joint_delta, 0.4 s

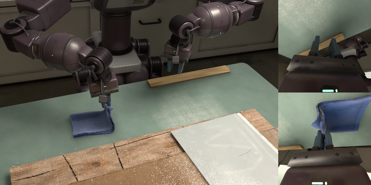R joints 89 68 -48 99 82 -88 50, 750 -235 800, -1 11 -99, -2 -99 -11, 8. L joints 114 56 -73 111 86 -88 40, 670 62 845, 0 -1 -100, -64 -77 0, 30. Torso joints 70. Camera 1673 -455 1546, -75 28 -59, 31 95 5

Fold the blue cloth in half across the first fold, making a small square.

R411567553467589590366498 L500500500501500500500500
